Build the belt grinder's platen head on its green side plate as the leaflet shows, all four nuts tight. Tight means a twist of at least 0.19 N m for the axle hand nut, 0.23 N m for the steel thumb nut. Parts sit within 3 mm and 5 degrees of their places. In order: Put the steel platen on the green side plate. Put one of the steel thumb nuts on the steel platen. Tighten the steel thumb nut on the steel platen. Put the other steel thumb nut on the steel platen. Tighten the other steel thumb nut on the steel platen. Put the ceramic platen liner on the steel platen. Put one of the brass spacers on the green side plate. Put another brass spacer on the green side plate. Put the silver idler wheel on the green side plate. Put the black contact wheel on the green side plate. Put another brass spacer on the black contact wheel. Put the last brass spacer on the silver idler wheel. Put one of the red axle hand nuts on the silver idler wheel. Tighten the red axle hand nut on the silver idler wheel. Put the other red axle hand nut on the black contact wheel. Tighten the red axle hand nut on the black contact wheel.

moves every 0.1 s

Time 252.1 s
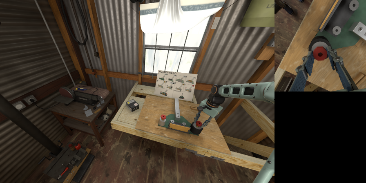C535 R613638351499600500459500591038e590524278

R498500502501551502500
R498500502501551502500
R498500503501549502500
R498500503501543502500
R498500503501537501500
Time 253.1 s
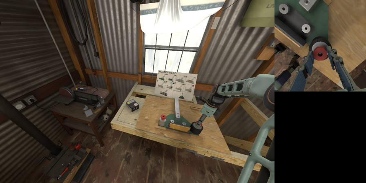C535 R613638351499600500578501562038e581522283

R498499503501512501500e500500500
R498499503501522501500
R498499503501517501500
hold
hold
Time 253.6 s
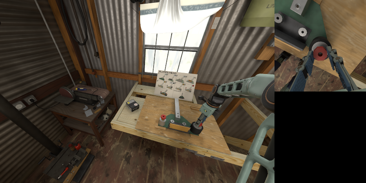C535 R613638351499600500589501545038e580521283

R498499503500512501500
R498499503500522501500
R498499503500516501500
hold
R498499503501502501500
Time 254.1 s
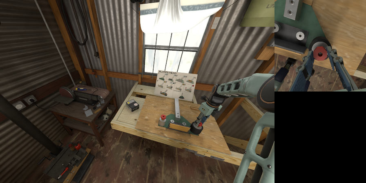C535 R613638351499600500597501526038e578521284

hold
hold
R498499503501512501500
R498499503500524501500
R498499503500527501500
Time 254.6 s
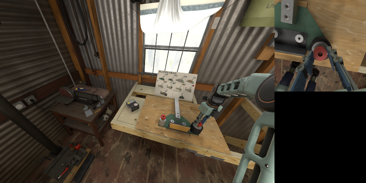C535 R613638351499600500600501508038e577521285

R498499503501526501500
R498499503501517501500
hold
hold
R498499503501512502500e501500500
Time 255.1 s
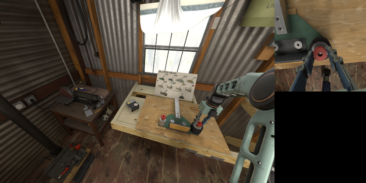C535 R613638351499600500599501484038e575521286

R497500503501524502500
R497500502500527502500e485501509
R496501501500525502500e472503518
R496500501500517501500e475503516
R496500501500508501500
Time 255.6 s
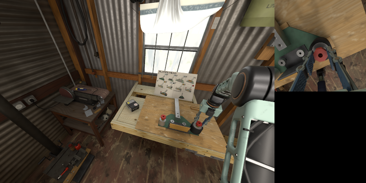C535 R614638351499600501585501447036e567522291

R496500501500503501500
hold
R495500501500501501510
R495500501500499501509
R495500501500495501500e496501502
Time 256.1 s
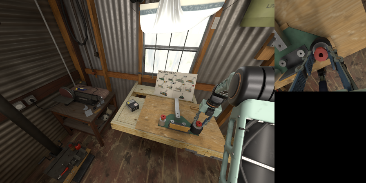C535 R613638351499600501585502447044e566522292

R499500500500480500500e497501502
R499500501500462499500
R500500502501453499500
R500499502501451499500
R500499501501450499500
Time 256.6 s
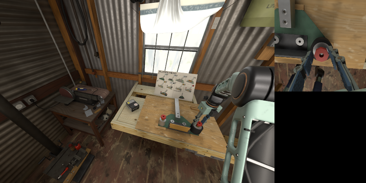C535 R613638351498600500599502512045e568522290

R500499500501451499500
R500500500501451498500
R500500500501452498480
R500500500500466499500
R501500500500487500500
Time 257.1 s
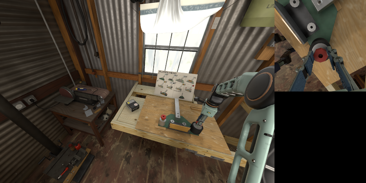C535 R612638352498600500557501582037e573521287

R502500500500498500500
hold
hold
R502500501500511500500
R502500501500521500500
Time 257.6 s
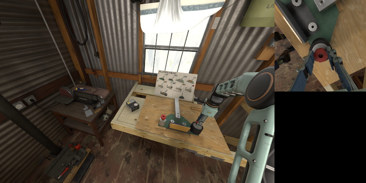C535 R612638351498600500560501580036e573521287

R502500500500517500500
R501500500
hold
hold
hold
R501500500500510501500
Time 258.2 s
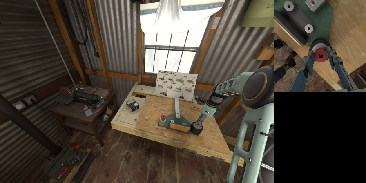C535 R613638352499600500570501571036e572521288

R501500500500518501500
R501500500500514501500
hold
hold
R501500499500504500520
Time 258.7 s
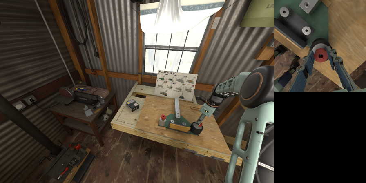C535 R613638352498600500579501561036e572521288

hold
hold
hold
hold
hold
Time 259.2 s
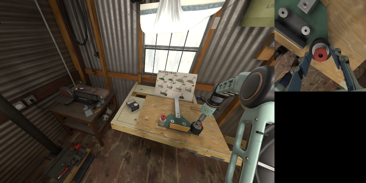C535 R613638351498600500581501558057e571521288

hold
hold
R500490500500500500523
R499478499e498492490
R497466495e495487484
R495459491
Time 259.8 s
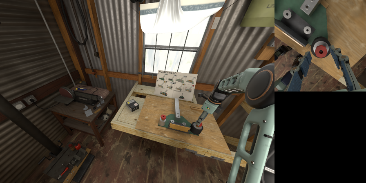C535 R612630351498600501581501558057e570518284

R491457486
R489463481
R491471483
R494482489
R497491495
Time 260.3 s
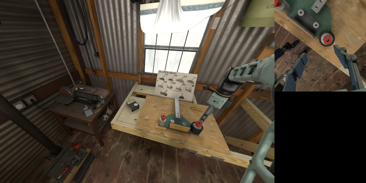C535 R608611343498600501581501558080e563510273

hold
hold
hold
hold
hold
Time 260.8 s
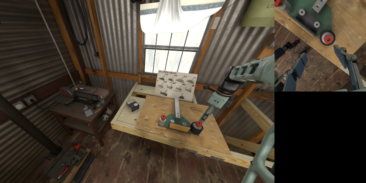C535 R608611343498600500581501558080e563509273

hold
hold
hold
hold
hold
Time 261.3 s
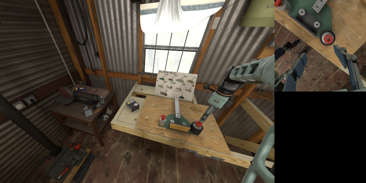C535 R608611343498600500581501558080e563509273

done
